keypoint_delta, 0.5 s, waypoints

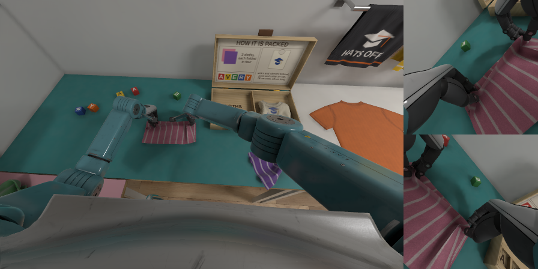R -49 613 419, 1 99 -14, -12 14 98, 0, tips 15 43 122, 20 55 124, 4 54 123. L -230 613 415, -1 99 -14, -12 -14 -98, 0, tips 15 -38 125, 23 -50 126, 3 -47 125. Base. Head 3 60. Camera 1418, 0 87 50, 100 0 0

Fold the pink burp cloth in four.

R498501493499502509499500509t501507497i500493497m500501500 L497501495500502511500500511t502481492i497513494m501504498 B500500500
